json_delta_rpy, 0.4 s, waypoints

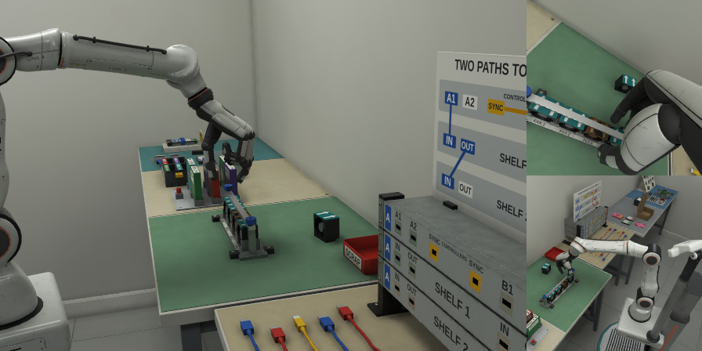R 616 42 176, -13 6 -99, 93 -34 -15, 26, tips 21 33 176, 21 99 178, 9 62 106, -14 57 94, -30 55 85. Base. Camera 120 -1239 530, 41 88 -25, 90 -43 -4

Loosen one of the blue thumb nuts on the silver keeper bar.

{"arm": {"position": {"x": 37.4, "y": 91.0, "z": -7.8}, "rotation": {"roll": -4.0, "pitch": -10.0, "yaw": 7.8}, "thumb": {"thumb_x": 0.1, "thumb_y": 0.0, "thumb_z": 0.0}, "index": {"index_x": -0.4, "index_y": 0.4, "index_z": 0.0}, "middle": {"middle_x": -0.2, "middle_y": 0.0, "middle_z": 0.4}, "ring": {"ring_x": 0.5, "ring_y": 0.1, "ring_z": -0.3}, "little": {"little_x": 0.4, "little_y": 0.0, "little_z": 0.0}}}
